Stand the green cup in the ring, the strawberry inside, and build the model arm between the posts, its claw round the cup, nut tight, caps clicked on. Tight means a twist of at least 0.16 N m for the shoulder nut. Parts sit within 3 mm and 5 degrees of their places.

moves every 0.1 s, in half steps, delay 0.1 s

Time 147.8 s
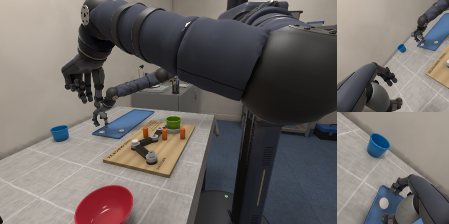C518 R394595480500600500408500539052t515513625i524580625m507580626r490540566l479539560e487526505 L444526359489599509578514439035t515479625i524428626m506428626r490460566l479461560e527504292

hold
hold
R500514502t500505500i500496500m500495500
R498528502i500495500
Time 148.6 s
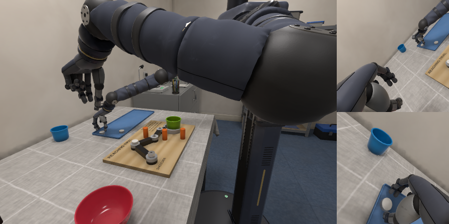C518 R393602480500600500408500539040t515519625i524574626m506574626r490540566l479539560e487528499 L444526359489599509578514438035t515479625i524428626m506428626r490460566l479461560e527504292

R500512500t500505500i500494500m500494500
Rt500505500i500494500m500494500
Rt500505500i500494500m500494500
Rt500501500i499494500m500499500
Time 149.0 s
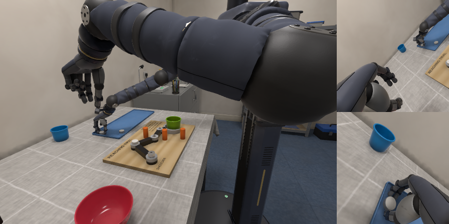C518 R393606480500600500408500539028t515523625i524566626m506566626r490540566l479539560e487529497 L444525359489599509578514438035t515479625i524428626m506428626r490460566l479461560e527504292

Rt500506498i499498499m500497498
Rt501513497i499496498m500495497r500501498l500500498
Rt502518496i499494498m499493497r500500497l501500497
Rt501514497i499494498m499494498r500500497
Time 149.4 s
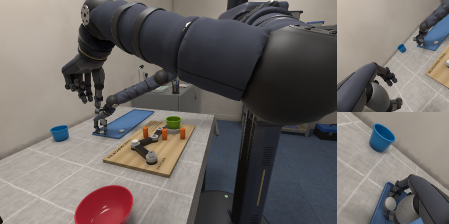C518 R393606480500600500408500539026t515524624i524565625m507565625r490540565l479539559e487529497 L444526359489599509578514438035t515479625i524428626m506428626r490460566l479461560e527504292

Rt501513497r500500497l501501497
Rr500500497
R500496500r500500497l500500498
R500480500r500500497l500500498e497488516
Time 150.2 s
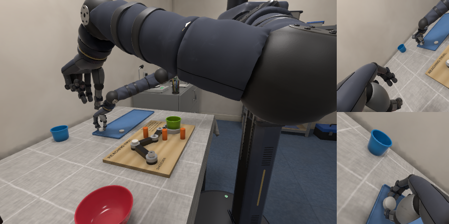C518 R394597480500600500407500538025t515525624i524565625m506565625r490540558l479540553e487526504 L444526359489599509578514438035t515479625i524428626m506428626r490460566l479461560e527504292

R589466466500460498500t500515496i499493498r499501499e544492588
R605482462500454498500t501517496i499492498m500492497l500501499e547492582
R605486462498452498500i499491498m500491497r499502499e548490572
R605488460498452498500e546488561
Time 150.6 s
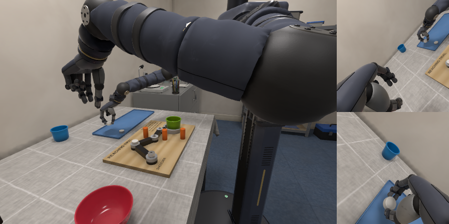C518 R411587473499600501401499513025t514525624i524565625m506565626r490542556l478541551e496524522 L444526359489599509578514438035t515479625i524428626m506428626r490460566l479461560e527504292

R605488460498452498500
R605488460498452498500
R605486462500452498500
R603486459500452498500
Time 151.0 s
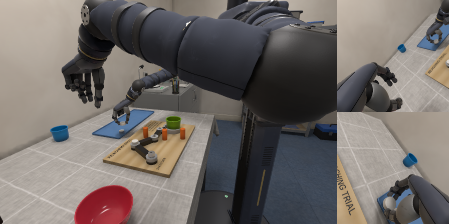C518 R433585465500600500403500478025t514525624i524564626m506565626r490543556l478542551e505521534 L444525359489599509578514438035t515479625i524428626m506428626r490460566l479461560e527504292

R603486459498454498500
R605488460498454498500e521480527
R603486461500452500500e516480522
R596486464500454500500e513486517
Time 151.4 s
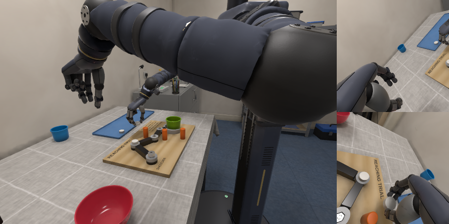C518 R455581456500600500416500446025t514525624i524564626m506565626r490543556l478542551e511518541 L444526359489599509578514438035t515479625i524428626m506428626r490460566l479461560e527504292

R587488466498460498500e508490510
R565492475498470498500
R543494483500480500500
R521498490500490500500
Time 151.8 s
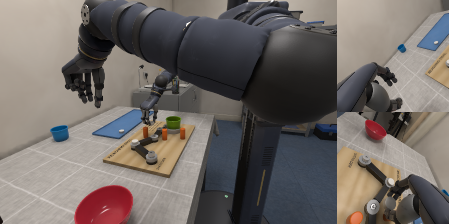C518 R474579449500600500435500424025t514525624i524564626m506565626r490543556l478542551e513516543 L444525359489599509578514439035t515479625i524428626m506428626r490460566l479461560e527504292

hold
R500500500
hold
R500502500
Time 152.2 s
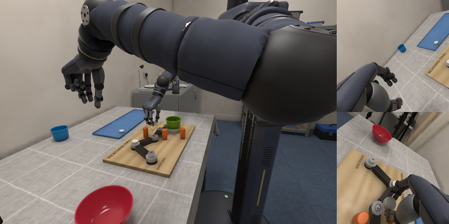C518 R476579448500600500438500421025t514525624i524564626m506565626r490543556l478542551e513516543 L444526359489599509578514438035t515479625i524428626m506428626r490460566l479461560e527504292

R500520500
R498540500
R498556500
R498562500
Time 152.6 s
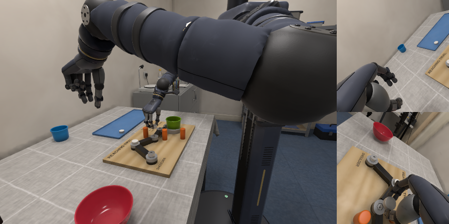C518 R476584448500600500438500421025t514525624i524564626m506565626r490543556l478542551e514518543 L444525359489599509578514438035t515479625i524428626m506428626r490460566l479461560e527504292

R500550500
R500534500
R500522500
R500518500
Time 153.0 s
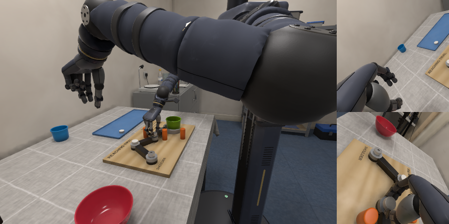C518 R476594448500600500438500421025t514525624i524564626m506565626r490543556l478542551e515523541 L444525359489599509578514438035t515479625i524428626m506428626r490460566l479461560e527504292

R500510500
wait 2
Rt501509498i499496499m500496499
Rt499500500i500499500m500499500
R500500500t500499500i500502500m500502500
R500496502t500498500i500503500m500503500
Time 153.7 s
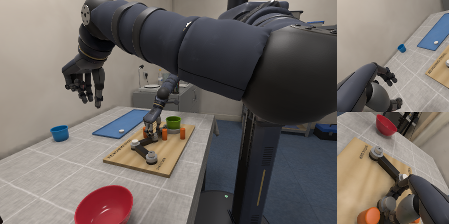C518 R476596448500600500438500421027t514523625i524564626m506565626r490543556l478542551e515524540 L444525359489599509578514438035t515479625i524428626m506428626r490460566l479461560e527504292

R500480502t500497500i500504500m500504500
R498458502t500493500i500509500m500509500r500499502l500499501
R483438511t501490500i500513500m500513500r501497503l501497503
R466430523t501493500r500498506l501498505e485446519
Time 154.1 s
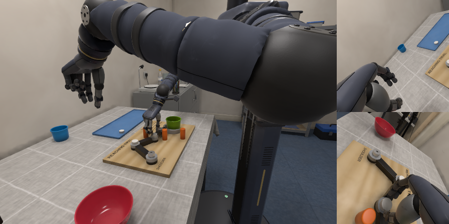C518 R475589448500600500438500421039t514518625i524572626m506573626r490542557l478541551e515522541 L444525359489599509578514438035t515479625i524428626m506428626r490460566l479461560e527504292

R440456540i499506500r500499504
R418490554l500500502
R409508562r500500502l500500502
R407510561r500500502
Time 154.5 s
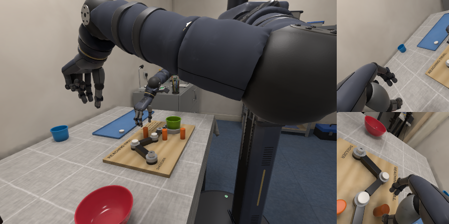C518 R461582458500600500438500421053t515513625i524580626m506581626r490540562l478539556e512512545 L444525359489599509578514439035t515479625i524428626m506428626r490460566l479461560e527504292

R407510559r500500502
R407512559r500500502l500500502
R409514560r500500502
R409516560r500500502
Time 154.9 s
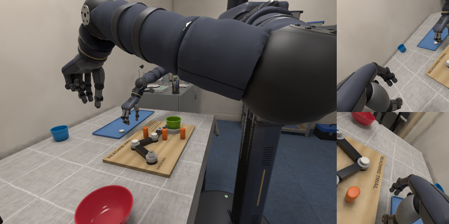C518 R441585471500600500438500421053t515513625i523580626m506581626r490540564l478539558e508508543 L444525359489599509578514439035t515479625i524428626m506428626r490460566l479461560e527504292

R413522559l501500501
R421530552
R452538532
R481538512
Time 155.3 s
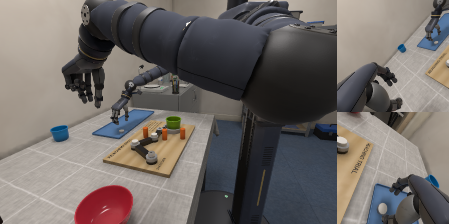C518 R423590483500600500438500421053t515513625i523580626m506581626r490540566l479539559e502512537 L444525359489599509578514439035t515479625i524428626m506428626r490460566l479461560e527504292

R500526502
hold
hold
hold
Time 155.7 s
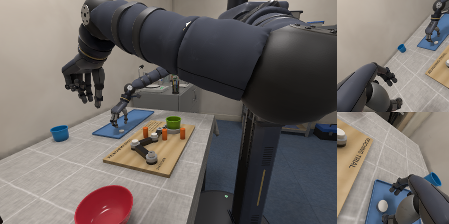C518 R422595483500600500438500421053t515513625i523580626m506581626r490540566l479539559e501515534 L444525359489599509578514438035t515479625i524428626m506428626r490460566l479461560e527504292

R498512500t500504500i500495500m500495500
R498526500t500505500m500494500
R500538500t500505500i500495500m500494500
R500542502t500504500i500494500m500494500e495518485
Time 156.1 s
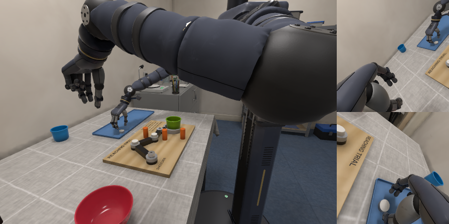C518 R422598483500600500438500421045t515516625i523576626m506576626r490540566l479539559e501517533 L444525359489599509578514438035t515479625i524428626m506428626r490460566l479461560e527504292

R502538500t500504500i500494500m500494500
R500524500t500504500i500494500m500494500
R500512500t500505500i500493500m500494500
Rt500505500i500493500m500494500
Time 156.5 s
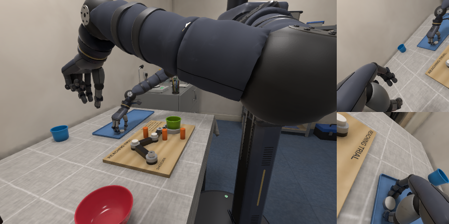C518 R422605484500600500438500421033t515521625i523569626m506569626r490540566l479539559e500521530 L444525359489599509578514438035t515479625i524428626m506428626r490460566l479461560e527504292

Rt500505500i500493500m500494500
Rt500501499i500498499m500494499
Rt500508498i500496498m500497498
Rt501515496i499494498m500495497r500500497l500500498
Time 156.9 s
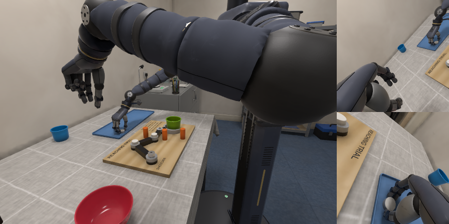C518 R422606484500600500438500421027t515522625i524564626m506563626r490540566l479539559e500521530 L444525359489599509578514438035t515479625i524428626m506428626r490460566l479461560e527504292

Rt501519496i499493498m500495497
Rt501517496m500494497r500500497l501500497
Rt501515497i499492498r500500497l501501497
Rm500492497
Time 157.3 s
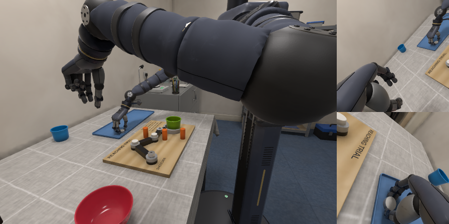C518 R422606484500600500438500421025t515525624i524564625m506565625r490540563l479539557e500521530 L444525359489599509578514438035t515479625i524428626m506428626r490460566l479461560e527504292

R500496500t502516496r500500497l500500498
R500484500i498491497r500500497l500500498
R504468499t502517496l500500498
R524452495500498500500r500501497l500501498
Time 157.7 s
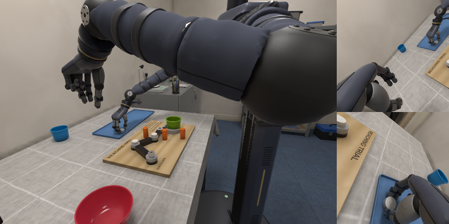C518 R422603484500600500438500421025t515524624i524564625m506564625r490540559l479540554e500520530 L444526359489599509578514438035t515479625i524428626m506428626r490460566l479461560e527504292

R549444492500494500500l500501498
R574454488500490500500t502518495m500492497
R587464484498490500500e541464548
R594472482498488498500r500501499l500501499
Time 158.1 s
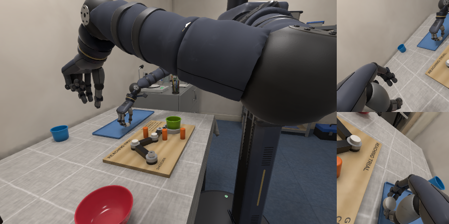C518 R434593481499600500442500418025t515524624i524564625m506564625r490541557l478541552e506513540 L444525359489599509578514438035t515479625i524428626m506428626r490460566l479461560e527504292

R594472482500488498500
R596474482500488498500
R596472482498488500500r499501499
R596472482498488500500
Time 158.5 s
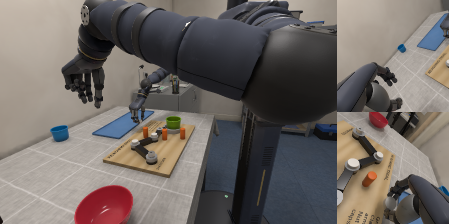C518 R455587477500600500450500414024t516525624i524564625m506564625r490542556l478542551e515506548 L444526359489599509578514438035t515479625i524428626m506428626r490460566l479461560e527504292

R594472484500488498500
R590474483500488498500
R583476484500488498500
R564480488500492498500
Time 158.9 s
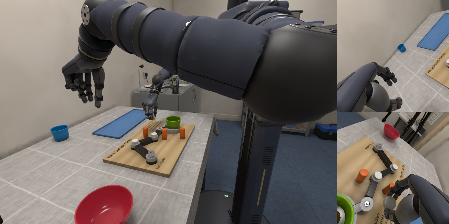C518 R475581474500600500457500410024t516525624i524564625m506564625r490543556l478542551e526502554 L444526359489599509578514438035t515479625i524428626m506428626r490460566l479461560e527504292

R541488493500494500500
R519494496
hold
R500500500498500498500
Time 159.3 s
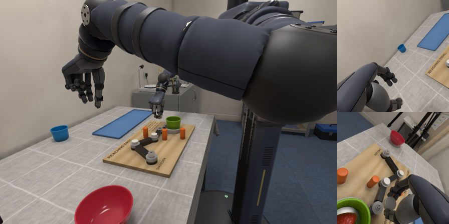C518 R482578472499600501461500408024t516525624i524564625m506564625r490543556l478542551e530500556 L444525359489599509578514438035t515479625i524428626m506428626r490460566l479461560e527504292

hold
hold
R500520498
R498540498
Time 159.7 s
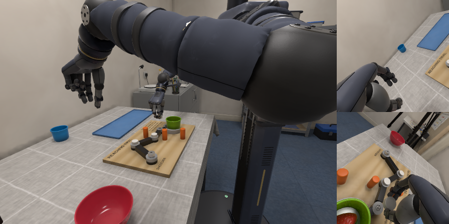C518 R482579472500600500461500408024t516525624i524564625m506564625r490543556l478542551e530499556 L444525359489599509578514438035t515479625i524428626m506428626r490460566l479461560e527504292

R498556500e482520490
R498562500e478522487
R498550500
R502534500
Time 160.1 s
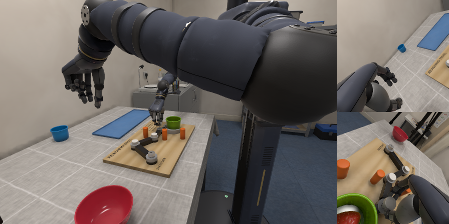C518 R482591472501600500461500408024t516525624i524564625m506564625r490543556l478542551e526504554 L444526359489599509578514439035t515479625i524428626m506428626r490460566l479461560e527504292

R502524500
R500518500
R500510500502500500500
hold
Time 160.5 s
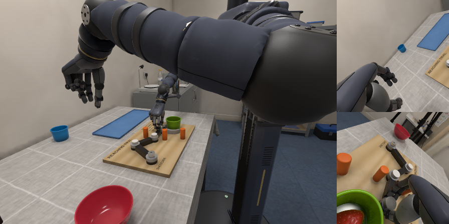C518 R482596472500600500461500408024t516525624i524564625m506564625r490543556l478542551e525507553 L444525359489599509578514438035t515479625i524428626m506428626r490460566l479461560e527504292

hold
Rt501514497i499493498m500494498
R500502500t500505499i500498499m500498499
R500500500t500499500i500501500m500501500
R500496500t500498500i500502500m500502500
R500484500t500497500i500503500m500503500
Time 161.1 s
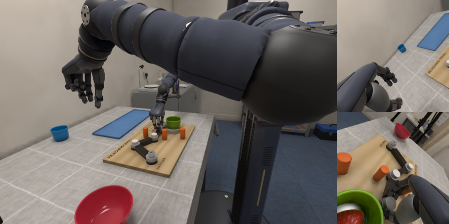C518 R482595472500600501461501408027t516523624i524565625m506565625r490543556l478542551e525507553 L444526359489599509578514438035t515479625i524428626m506428626r490460566l479461560e527504292

R500468500t500496500i500504500m500504500
R500446500t500496500i500507500m500507500r500500503l500498504
R502426500t500499500r500499503l500499503
R500414502r500498507l501498506
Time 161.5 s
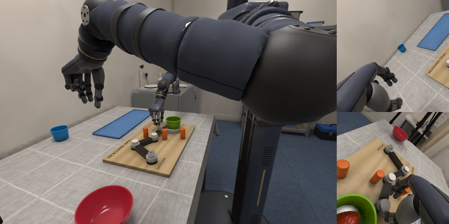C518 R482587472500600501461501408037t515519624i524571625m506571625r490542557l478541553e527504554 L444525359489599509578514438035t515479625i524428626m506428626r490460566l479461560e527504292

R497410503r500499503l501500503
R492416510r500500502l500500503
R486426517r500500502l500500502
R483448521
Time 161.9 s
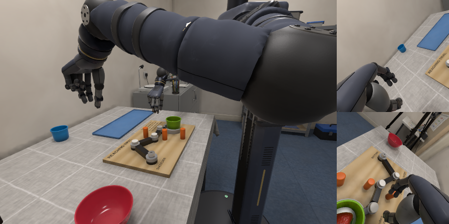C518 R481568474500600501461501408039t515520624i524573625m506574625r490541562l478540557e531496557 L444525359489599509578514438035t515479625i524428626m506428626r490460566l479461560e527504292

R486470517r500500502
R492488510r500500502l501500501
R495496503r500500502
hold
